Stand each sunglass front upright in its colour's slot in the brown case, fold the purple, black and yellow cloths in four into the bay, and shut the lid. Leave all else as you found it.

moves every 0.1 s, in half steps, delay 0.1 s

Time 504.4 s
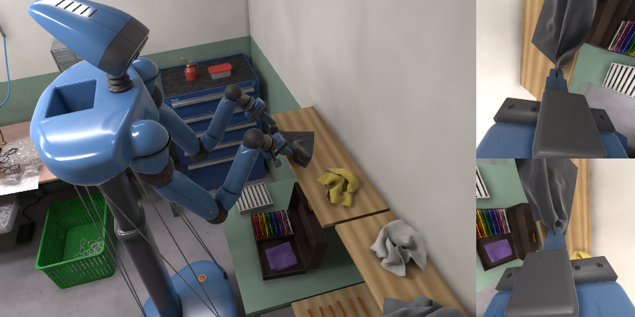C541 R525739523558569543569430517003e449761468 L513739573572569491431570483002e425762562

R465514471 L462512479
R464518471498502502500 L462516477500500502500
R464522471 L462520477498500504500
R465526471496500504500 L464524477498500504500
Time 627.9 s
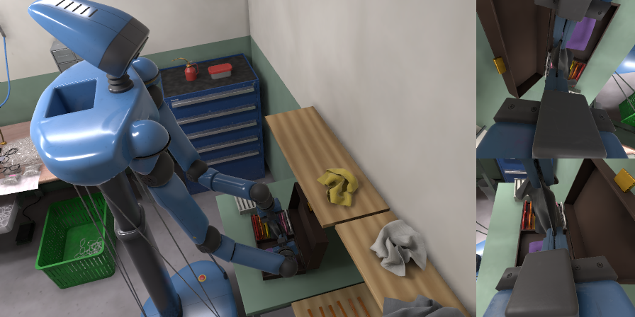C541 R516825485500543590595472513006e445765443 L510805492525595519405528487003e429757526

hold
hold
R500498500500500498503
hold
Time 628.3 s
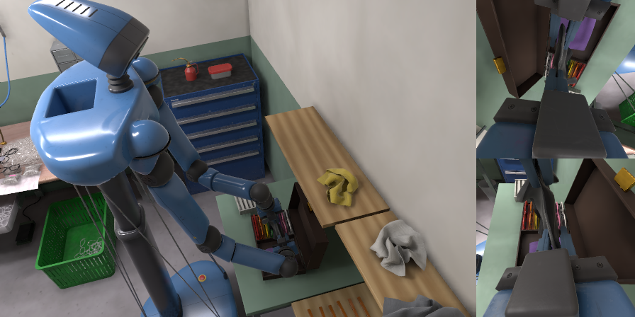C541 R516825485500543590595473513019e446765443 L510805492525595519405528487003e429757526

hold
hold
hold
hold
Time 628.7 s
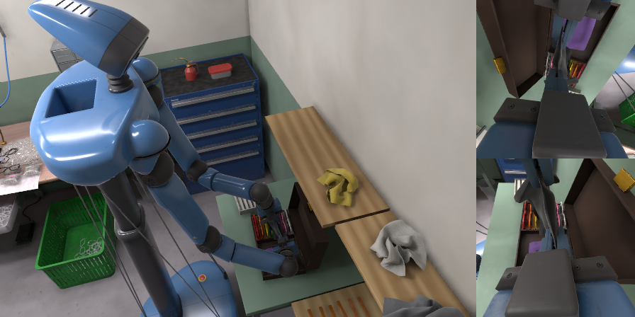C541 R517825485500543590595472513011e445765443 L510805492525595519405528487003e429757526

hold
hold
hold
hold
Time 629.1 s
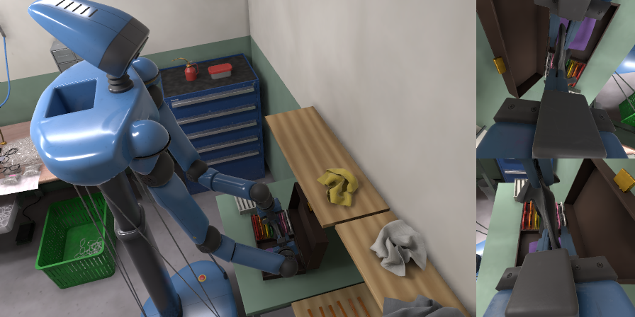C541 R517825485500543590595472513023e445765443 L510805492525595519405528487003e429757526

hold
R498498500
R498496502
R498496502
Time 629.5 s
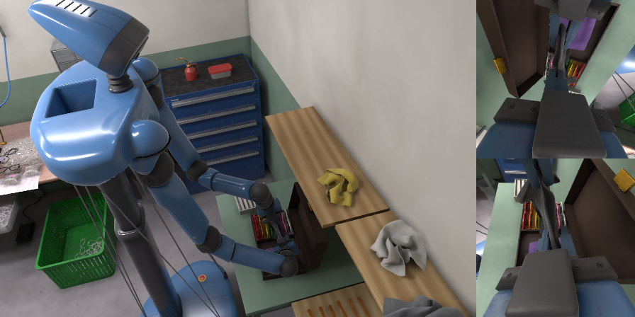C541 R516825485500543590595472513023e445765443 L510805492525595519405528487003e429757526

R498494502
R498494502
R498496502
R498498502
